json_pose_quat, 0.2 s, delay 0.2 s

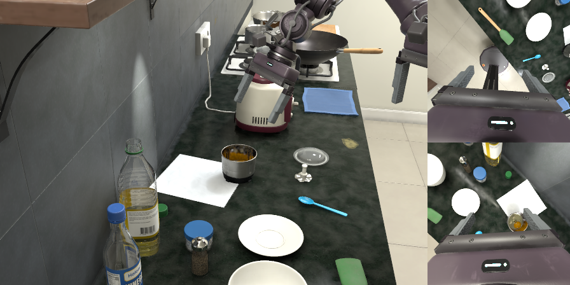R 424 -445 1170, 48 -5 -87, 6 -99 9, 110. L 372 -50 1304, 0 0 -100, 0 -100 0, 110. Camera 1090 353 1635, -50 -73 -48, -83 56 0
{"right": {"position": [0.424, -0.445, 1.170], "rotation": [0.037, 0.967, 0.043, 0.248], "gripper": 0.110}, "left": {"position": [0.372, -0.050, 1.304], "rotation": [0.001, -1.000, 0.000, 0.001], "gripper": 0.110}}

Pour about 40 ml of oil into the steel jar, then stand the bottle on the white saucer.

{"right": {"position": [0.499, -0.430, 1.156], "rotation": [0.076, 0.925, -0.021, 0.372]}, "left": {"position": [0.373, -0.050, 1.305]}}
